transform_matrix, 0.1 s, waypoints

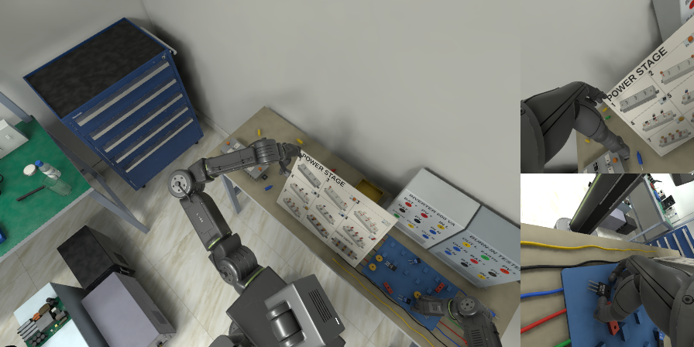R 449 -329 7, 18 -3 -98, -62 77 -13, 18, tips 14 18 91, 14 61 91, 5 36 62, -8 34 55, -18 33 50. L 448 331 313, 0 0 -100, -100 0 0, 81, tips 13 10 103, 18 -89 104, 3 -90 105, -11 -90 102, -24 -88 86. Base. Camera 45 5 1211, 30 37 -88, 70 -71 -7
right matrix: -0.765 -0.619 0.177 0.449 -0.632 0.774 -0.027 -0.329 -0.121 -0.132 -0.984 0.007; gripper: 0.018; thumb: 0.014 0.018 0.091; index: 0.014 0.061 0.091; middle: 0.005 0.036 0.062; ring: -0.008 0.034 0.055; little: -0.018 0.033 0.050
left matrix: 0.000 -1.000 -0.002 0.448 -1.000 0.000 -0.001 0.331 0.001 0.002 -1.000 0.313; gripper: 0.081; thumb: 0.013 0.010 0.103; index: 0.018 -0.089 0.104; middle: 0.003 -0.090 0.105; ring: -0.011 -0.090 0.102; little: -0.024 -0.088 0.086
base: 0.000 0.000 0.000

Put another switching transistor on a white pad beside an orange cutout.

right matrix: -0.765 -0.619 0.178 0.450 -0.633 0.774 -0.027 -0.329 -0.121 -0.133 -0.984 0.006; gripper: 0.012; thumb: 0.014 0.022 0.091; index: 0.014 0.057 0.092
left matrix: 0.000 -1.000 -0.001 0.448 -1.000 0.000 -0.001 0.330 0.001 0.001 -1.000 0.313
base: 0.000 -0.001 0.000
